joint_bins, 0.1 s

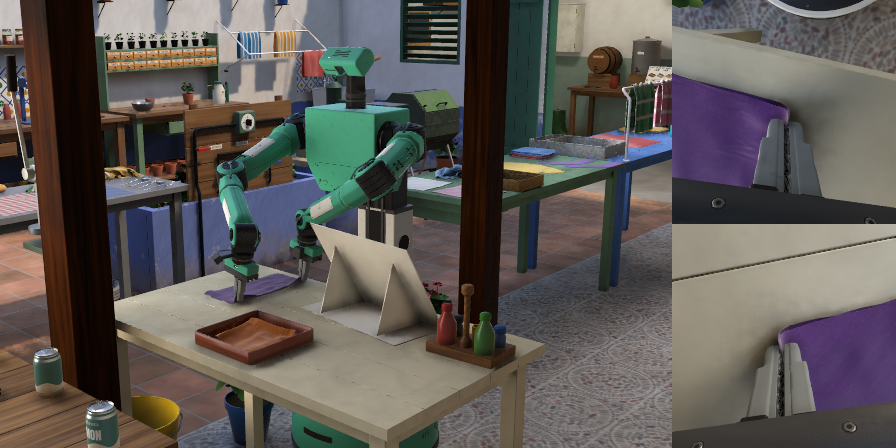R joints 74 -2 -99 51 -103 81 59, 670 29 26, -1 -17 -99, -3 -98 17, 2. L joints 84 24 -123 119 63 -54 102, 386 40 26, -1 -16 -99, 3 99 -16, 2. Torso joints 700. Base. Camera 2434 1944 887, -74 -63 -24, -65 76 -1

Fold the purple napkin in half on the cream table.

130 133 129 135 129 128 129 13 130 125 130 128 132 124 130 0 128 128 128 128
